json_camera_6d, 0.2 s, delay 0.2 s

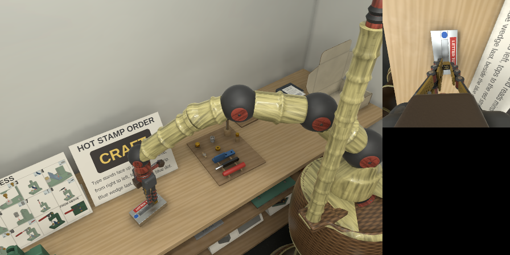R -176 296 1250, 3 70 71, -68 -51 53, 19. Base. Camera 1113, -9 -74 -66
{"arm": {"position": [-0.176, 0.296, 1.250], "rotation": [-0.735, 0.501, -0.458, -0.678, -0.507, 0.533], "gripper": 0.019}, "base": [0.000, 0.000, 0.000]}

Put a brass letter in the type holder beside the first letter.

{"arm": {"position": [-0.176, 0.303, 1.255], "rotation": [-0.734, 0.501, -0.458, -0.678, -0.506, 0.533], "gripper": 0.000}, "base": [0.000, 0.000, 0.000]}
